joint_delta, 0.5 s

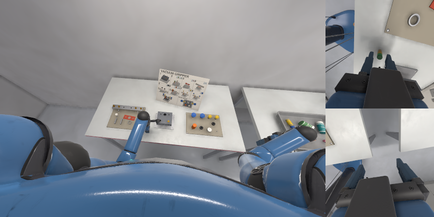R joints 60 27 76 0 -103 -60, 336 -662 150, 0 0 -100, 0 -100 0, 94. L joints -10 -6 100 0 -95 104, 394 159 48, 0 0 -100, 100 7 0, 36. Torso joints 834. Base. Head 6 59. Camera 97 7 894, 51 5 -86, 10 -99 0

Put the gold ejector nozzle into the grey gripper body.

L499500499500501500464 B500500500
